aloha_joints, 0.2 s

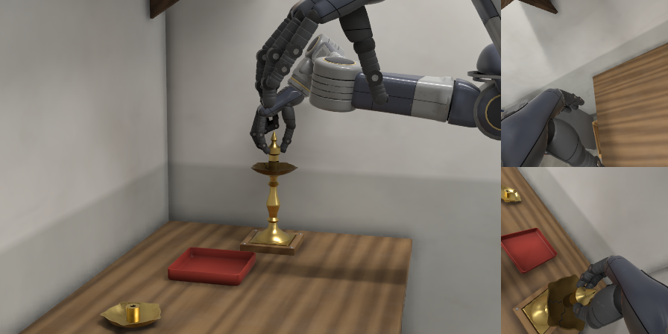R joints 18 98 84 73 -59 -99 -89, 456 -558 230, 0 0 -100, 100 5 0, 22, tips 14 29 124, 24 65 125, 6 66 125, -10 41 57, -22 41 51. L joints 49 100 -31 77 67 -116 18, 502 329 445, 0 0 -100, -100 0 0, 96, tips 15 12 123, 21 -106 124, 4 -106 125, -13 -107 122, -28 -104 102. Torso joints 589. Base. Camera 637 1105 528, -7 -98 -20, -100 7 1
[0.859, 1.744, -0.541, 1.351, 1.170, -2.016, 0.310, 1.00, 0.015, 0.012, 0.123, 0.021, -0.106, 0.124, 0.004, -0.106, 0.125, -0.013, -0.107, 0.122, -0.028, -0.104, 0.102, 0.307, 1.708, 1.464, 1.279, -1.021, -1.729, -1.552, 0.23, 0.014, 0.029, 0.124, 0.024, 0.065, 0.125, 0.006, 0.066, 0.125, -0.010, 0.041, 0.057, -0.022, 0.041, 0.051, 0.589, 0.000, 0.000, 0.000]

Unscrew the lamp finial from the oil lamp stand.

[0.860, 1.744, -0.540, 1.352, 1.171, -2.017, 0.311, 1.00, 0.015, 0.012, 0.123, 0.021, -0.106, 0.124, 0.004, -0.106, 0.125, -0.013, -0.107, 0.122, -0.028, -0.104, 0.102, 0.312, 1.709, 1.464, 1.273, -1.021, -1.735, -1.557, 0.07, 0.015, 0.039, 0.121, 0.023, 0.059, 0.123, 0.006, 0.060, 0.123, -0.010, 0.042, 0.056, -0.021, 0.041, 0.051, 0.589, 0.000, 0.000, 0.000]
